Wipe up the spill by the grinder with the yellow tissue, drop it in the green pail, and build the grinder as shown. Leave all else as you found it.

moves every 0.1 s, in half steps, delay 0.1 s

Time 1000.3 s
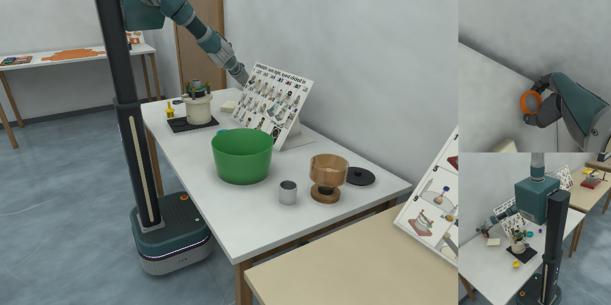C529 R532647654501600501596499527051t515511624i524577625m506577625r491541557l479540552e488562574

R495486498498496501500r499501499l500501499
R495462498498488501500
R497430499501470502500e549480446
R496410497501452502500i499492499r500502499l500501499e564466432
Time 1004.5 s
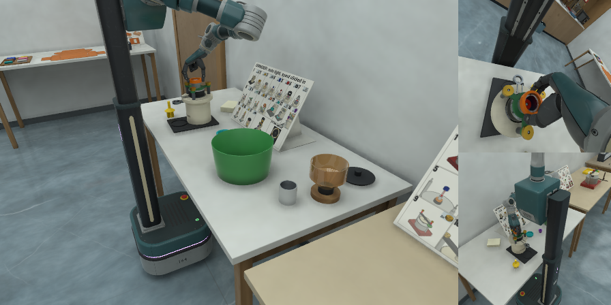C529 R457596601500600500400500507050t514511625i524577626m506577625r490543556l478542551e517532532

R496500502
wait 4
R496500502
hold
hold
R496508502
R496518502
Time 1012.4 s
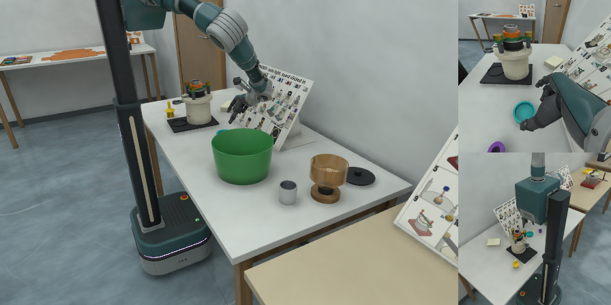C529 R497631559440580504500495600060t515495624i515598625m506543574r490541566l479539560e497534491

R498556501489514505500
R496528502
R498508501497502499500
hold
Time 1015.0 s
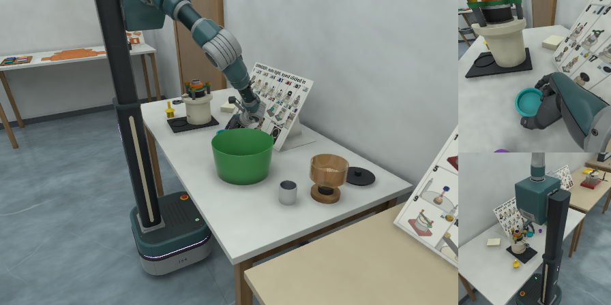C529 R492648561438579505507499600049t518504624i516592625m506543574r490541566l479539560e492546496

Rt497505500i499493500
hold
Rt497504500i499494500
Ri499493501
Rt497505500
Rt497500500i499498500
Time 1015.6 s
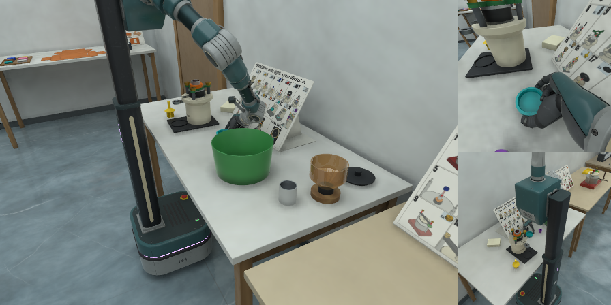C529 R492648561438579505507499600045t518506625i516590625m506543574r490541566l479539560e492546496

Rt498508500i500490500m500500499r500500499l500500499
Rt498516499i500482499m500500497r500500497l501500497
Rt499523498i501475498
Rm500500497r500500497l501501497
Rt498523498i500475498m500500497r500500497l501500497
Rm500500497l500500498
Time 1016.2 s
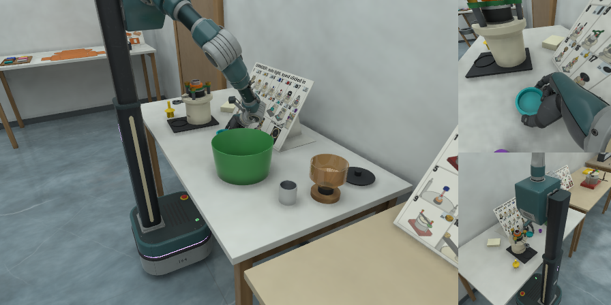C529 R492648561438579505507499600043t518508624i517588625m506543570r490540563l479540556e492546496

Rm500500497r500500497l500500498
hold
Rt500523498m500500497r500500497l500501498
hold
Rm500500497r499501498l500501498
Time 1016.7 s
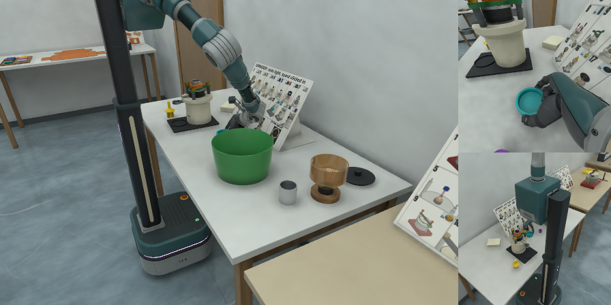C529 R492648561438579505507499600043t518508625i516588625m506544565r491540558l479540553e492546496

hold
hold
R496484497m500501499r500501499l500501499
R496460497497502499500
R496428502499506498500
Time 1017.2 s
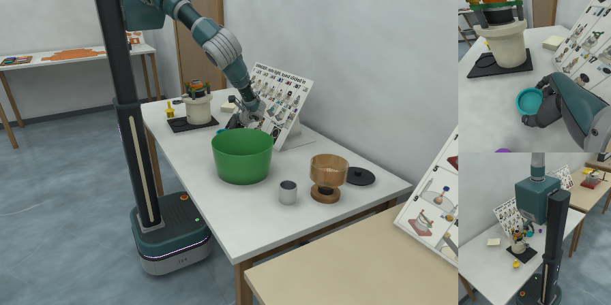C529 R492644560439579505507500600043t517508625i515587625m506544563r490542557l478542551e492543494

R496406504499510498500t500524497r500501499
R498394514499514498500
R497392526499516498500e496428457
R499398543499516498500e501438470
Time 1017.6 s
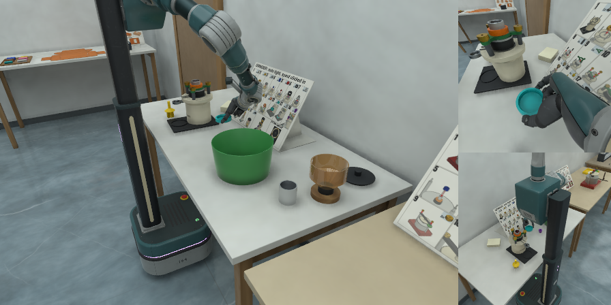C529 R492623563441580510516500599043t516508625i514587625m506544563r490542556l478542551e491529483

R498406557500514500500e503456483
R497420573500514500500e511474499
R499432586500514500500e520486512
R501448598500516500500e532496528
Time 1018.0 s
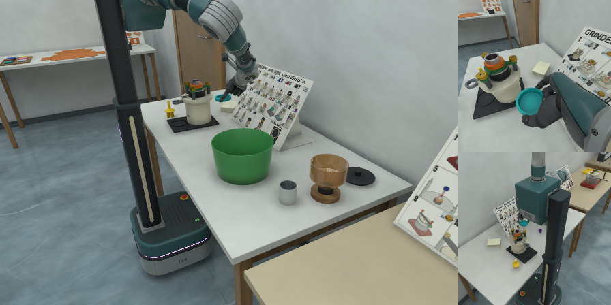C529 R492607575443580515525500597043t516508625i514588625m506544563r490542556l478542551e493522481

R500462606500516500500
R495470610500516500500
R493472609500516500500
R485474604500514500500
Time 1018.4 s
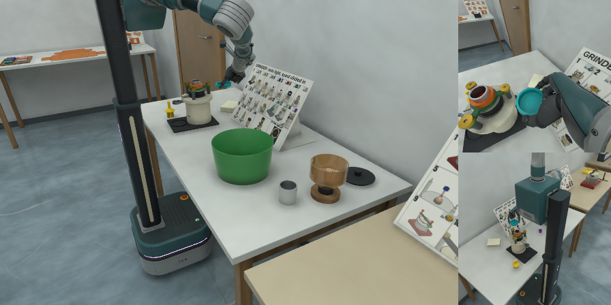C529 R492598600445580522537500593043t516508625i514588625m506544563r490542556l478542551e504523495

R478474599500514500500e542506569
R471472598500514500500e521536559
R466468600500516500500
R461468600500518500500
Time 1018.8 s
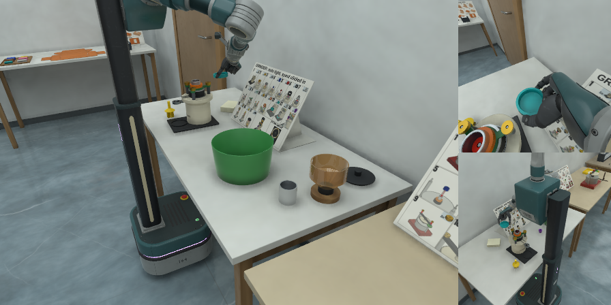C529 R486592621446580527545500589043t516508625i514588625m506544563r490542556l478542551e510529508

R456466599502518499500
R452466592502516499500
R451468585500514500500
R457474566501512502500
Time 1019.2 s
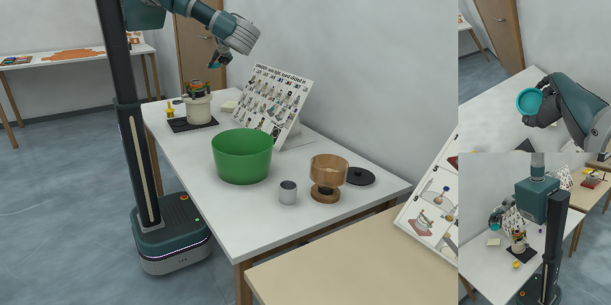C529 R477585641449579534555500583043t516508625i514588625m506544563r490542556l478542551e509544524

R466480549503508501500
R480488526502504499500
hold
hold
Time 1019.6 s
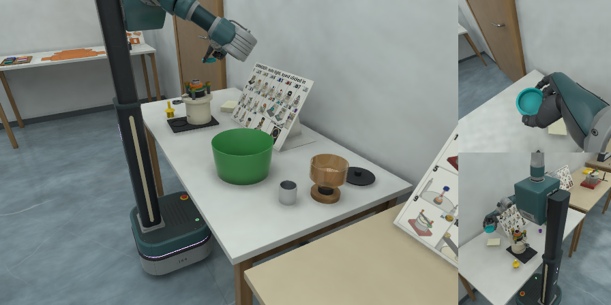C529 R473582648450579536558500581043t516508625i514588625m506544563r490542556l478542551e507548530

hold
hold
B496498500
B487493500
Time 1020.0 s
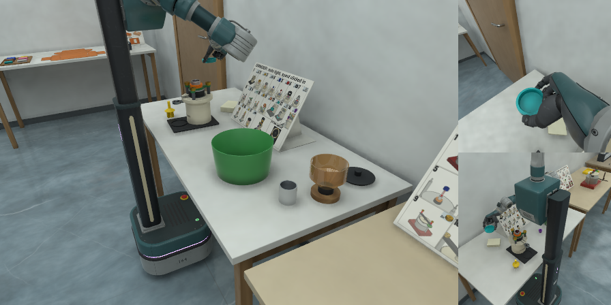C529 R473582647450579536559500581043t516508625i514588625m506544563r490542556l478542551e507548530

B476486500
B466480500
B458475500
B451472500
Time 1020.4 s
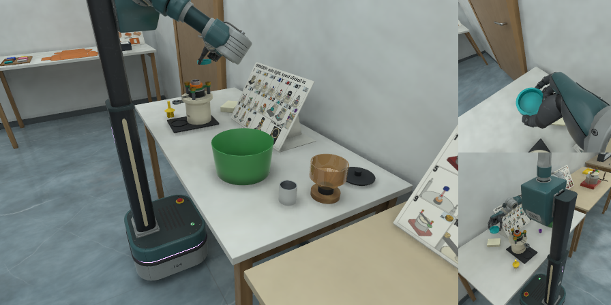C529 R466582637450579536558500581043t516508625i514588625m506544563r490542556l478542551e501548522

B446469500
B443467500
B443466501
B444467501
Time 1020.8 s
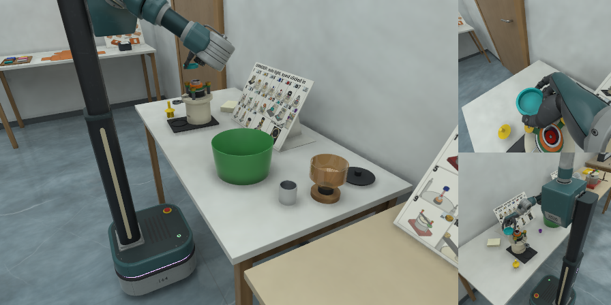C529 R449582612450579536558500581043t516508625i514588625m506544563r490542556l478542551e483548495

B446469500
B451472500
B458475500
B466480500
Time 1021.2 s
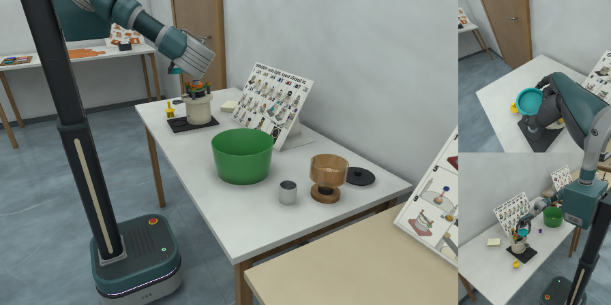C529 R436582594450579536558499581043t516508625i514588625m506544563r490542556l478542551e472548480

Rt500523498r500501500 B475486500
B486492500
hold
hold
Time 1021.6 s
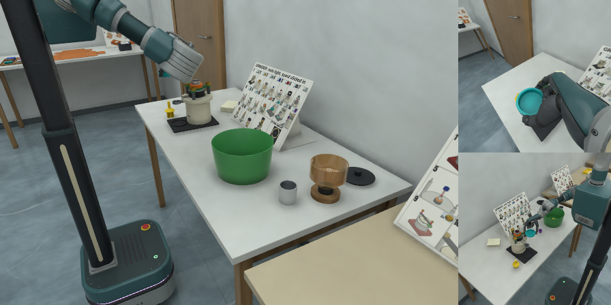C529 R430582586450579536558499581043t516508625i514587625m506544563r490543556l478542551e464548469

hold
hold
hold
hold
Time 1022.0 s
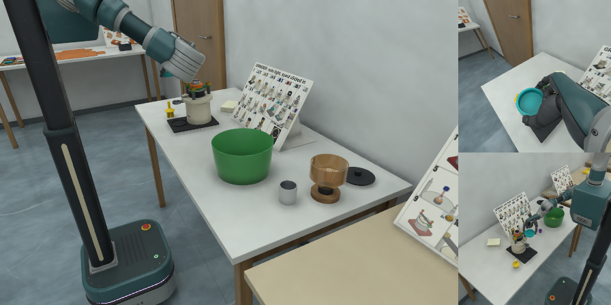C529 R430582586450579536558500581043t516508625i514587625m506544563r490543556l478542551e465548469

hold
hold
hold
hold
R493516490496512497500
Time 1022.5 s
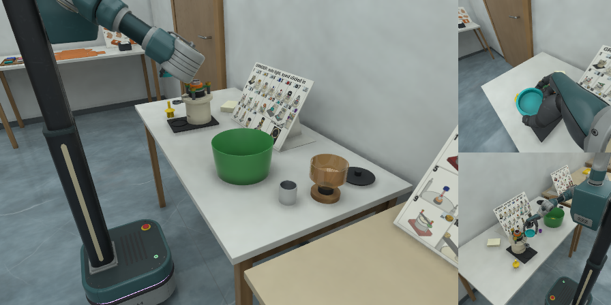C529 R430582586450579536558500581043t516508625i514587625m506544563r490543556l478542551e465548469

R489534479490526494500
R483552471487540491500
R483562471488548490500
R484570472488554490500
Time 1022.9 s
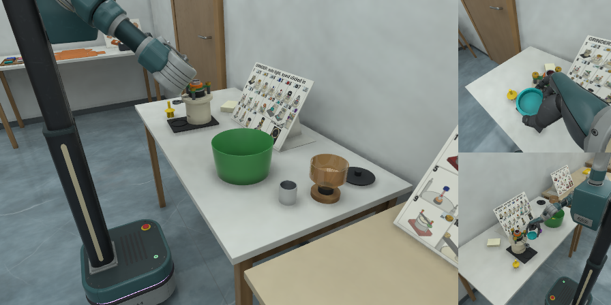C529 R429592581464584541577502564043t516508625i514587625m506544563r490543556l478542551e454560466

R485574474491556491500e417570500
R486578478494558492500e412562504
R486580482498558492500e410558508
R487580487501558493500e408552513
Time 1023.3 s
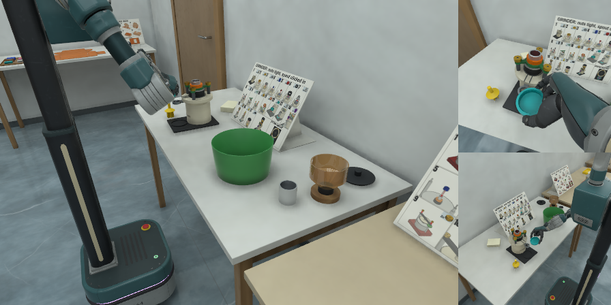C529 R428606577483587547595501532043t515508625i514587625m506544563r490543556l478542551e441571466

R487580488504558496500e408546518
R489580492509558495500e411538523
R490582494512556496500e414532530
R492580497514554497500e421524534
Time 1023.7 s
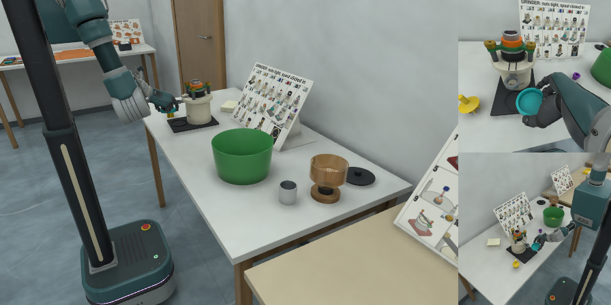C529 R427625575509584554599498486043t515508625i514587625m506544563r490543556l478542551e417582472

R492576497514550497500t502524497e430518538
R495562498513534498500
R496544500506518499500
R497524499
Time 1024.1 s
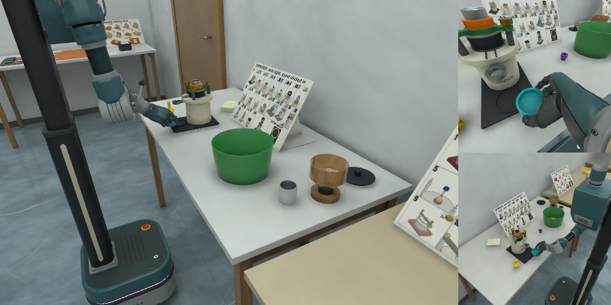C529 R427639574524579557592500461043t516508625i514587625m506544563r490543556l478542551e407584478

R498508501
hold
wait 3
R500500500
hold
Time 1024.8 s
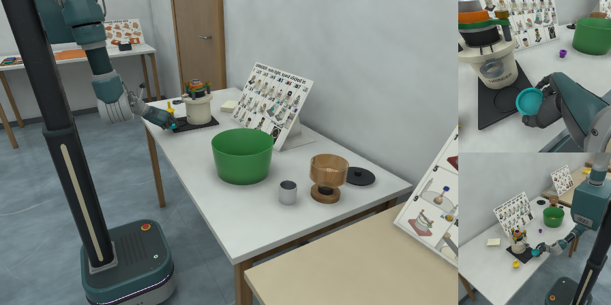C529 R427640574524579556592500460043t516508624i514587625m506544563r490543556l478542551e406585478

hold
hold
R506498517
R514500536
R520500553
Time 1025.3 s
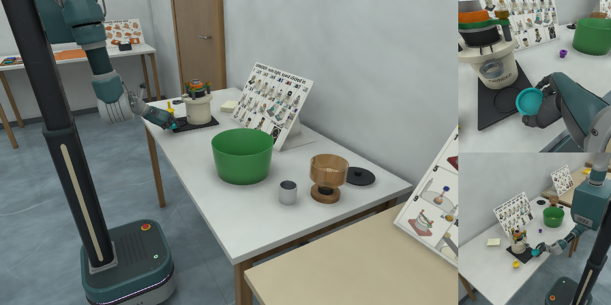C529 R428639576524579557592500460043t516508624i514587625m506544563r490543556l478542551e407585481

R523500558
R521498550
R514500536e509496536
R509500522e510496524
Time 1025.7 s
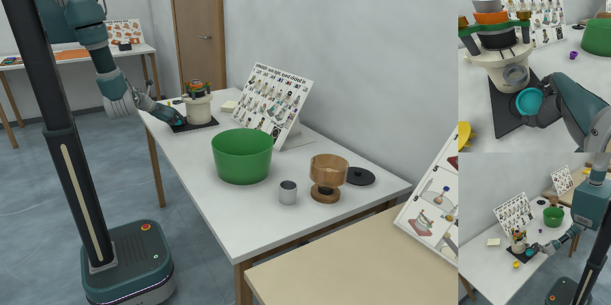C529 R432640586524579556592500460043t516508624i514587625m506544563r490543556l478542551e407584489

R505500515
R504504512
R503506510
R500510504
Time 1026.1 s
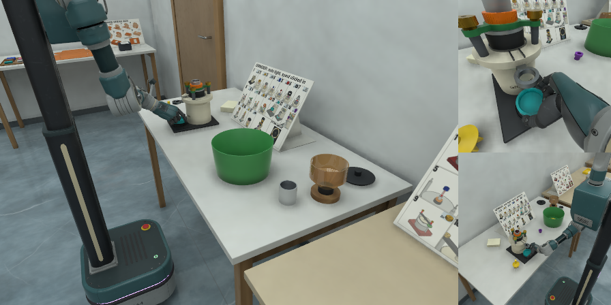C529 R434640590524579556592500461043t516508624i514587625m506544563r490543556l478542551e408583493

R498512501
R497510499
hold
hold
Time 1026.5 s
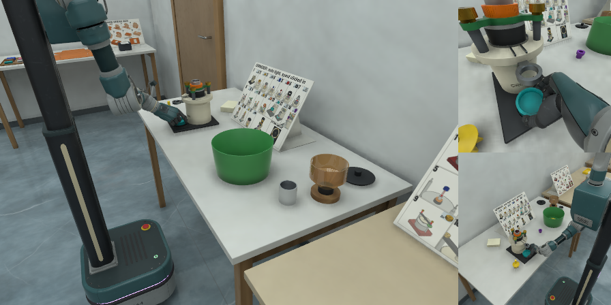C529 R434642591524579556592500461043t516508624i514587625m506544563r490543556l478542551e408583495

Rt501518499i502482499
Rt500506500i500494500
Rt500499500i500501500
R498498501t500499500i500501500
Rt500499500i500502500
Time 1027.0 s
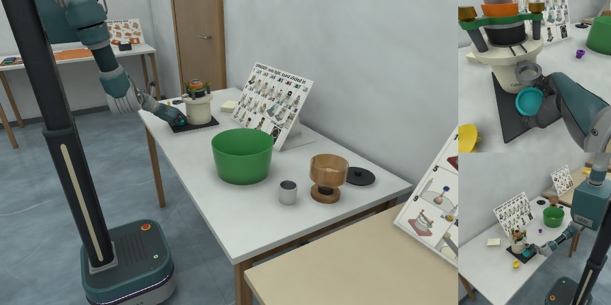C529 R434642591524579556592500461046t517506624i515589625m506544563r490543556l478542551e408583495

Rt500498500i500502500
Rt500494500i500505500m500500502r500499501l500499501
Rt499493500i500505500m500499506r500500503
Rt499495500m500498507r500499504l501498505
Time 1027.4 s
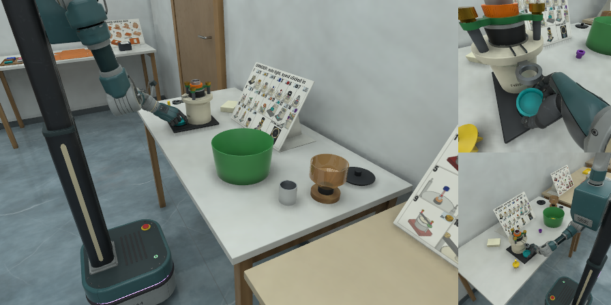C529 R434642591524579556592500461052t517502625i515593625m506544564r490543557l478541551e408583495

Rm500499507r500499503l501499504
Rm500500505r500498506l501498504
Rl501498503
R499498498m500501502r500499505
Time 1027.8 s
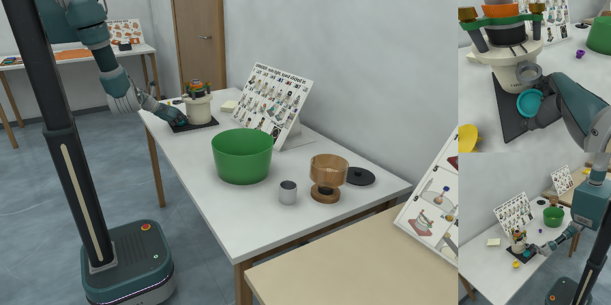C529 R434642591524579556592500461055t516498625i514595625m506543573r490541563l479539556e408583495

R495492489r500500502l500500502
R490484480
R486478473
R484474468l500501501
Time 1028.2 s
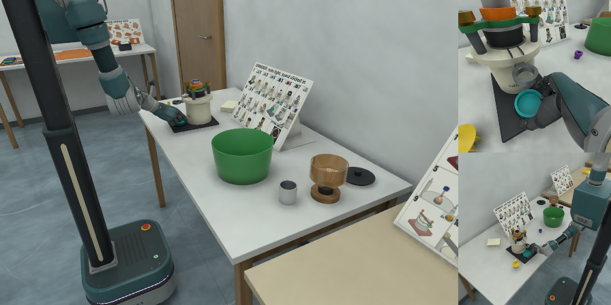C529 R434641589524579556592500460056t516498625i514595625m506544574r490540566l479538558e408584492

R477470455
R473464446e501502444
R476468452e503500449
R482476464
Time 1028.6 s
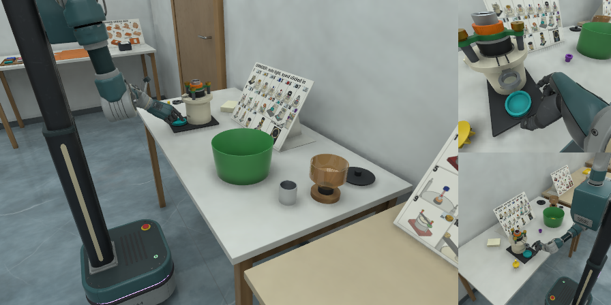C529 R429633578524579556592500461056t516498625i514595625m506544574r490541566l479539559e408584480

R490486480
hold
hold
hold
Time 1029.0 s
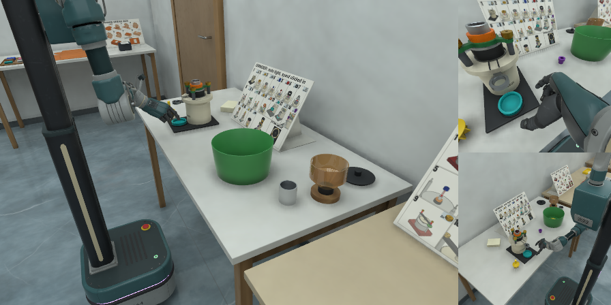C529 R427631574524579556592500460056t516498625i514595625m506544574r490541566l479539559e407584477

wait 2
Rt499499500i502502500m500500504
Rt499496500i504505500m499502521
Rt500492499i506506500m499523542
Rt500491498i506508499m500555544
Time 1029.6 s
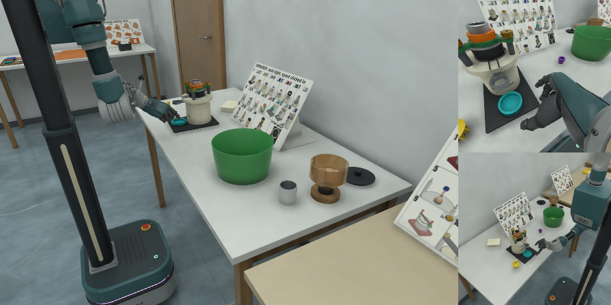C529 R427631575524579556592500460064t515494624i518600625m505547598r490541566l479539559e407584477

Ri505505500m501553528
Rt500497499i503504499m501536508
Rm501517500
hold
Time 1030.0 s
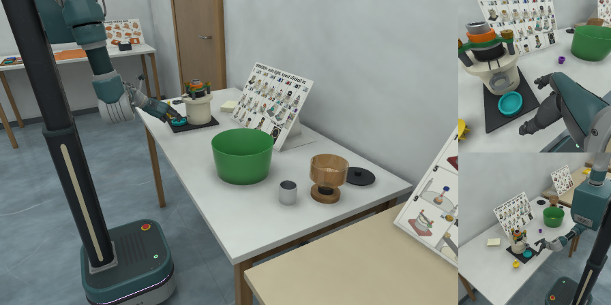C529 R427631575524579556592500460096t515488623i523603625m506602626r490541566l479539559e407584477

hold
hold
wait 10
R502496481500502500500t500506502i501500500m500498500
R507492456500506500500t500513502i500494500m500493500
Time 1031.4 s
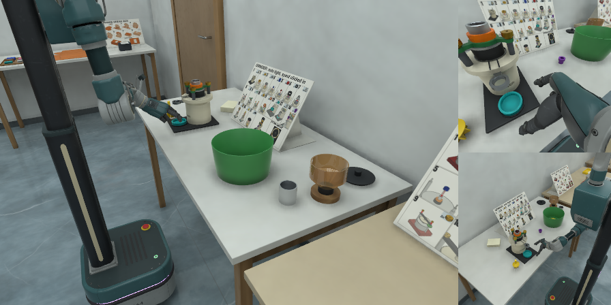C529 R427631574524579556592500460096t515488623i523603625m506606625r490541566l479539559e407584476

R512488427499508498500t500515501i500490500m500488500e509490437
R514484408501510497500i500491499m500488500e512484422
R515482396501512497500t500503500i500497500m500490500e510480410
R517480393499512498500t500501500i500497500m500495500e509474408
